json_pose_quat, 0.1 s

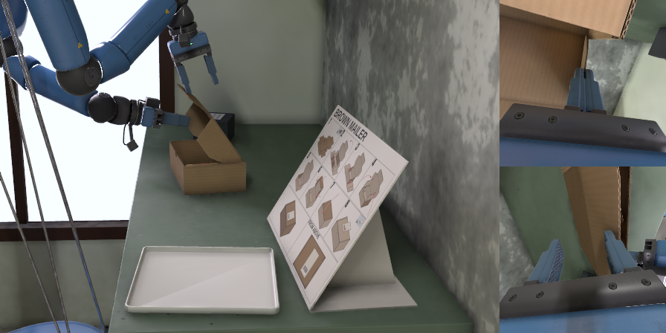R 479 14 257, 31 0 -95, -95 0 -31, 61. L 453 126 134, 97 7 -21, -8 100 -5, 2. Base. Camera 160 -1714 593, 24 92 -30, 97 -25 2
{"right": {"position": [0.479, 0.014, 0.257], "rotation": [0.109, -0.699, 0.698, -0.111], "gripper": 0.061}, "left": {"position": [0.453, 0.126, 0.134], "rotation": [0.627, -0.046, 0.777, 0.005], "gripper": 0.002}, "base": [0.000, 0.000, 0.000]}

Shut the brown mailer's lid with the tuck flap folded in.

{"right": {"position": [0.466, 0.012, 0.230], "rotation": [0.073, -0.704, 0.703, -0.074], "gripper": 0.062}, "left": {"position": [0.454, 0.125, 0.135], "rotation": [0.627, -0.046, 0.778, 0.006], "gripper": 0.000}}
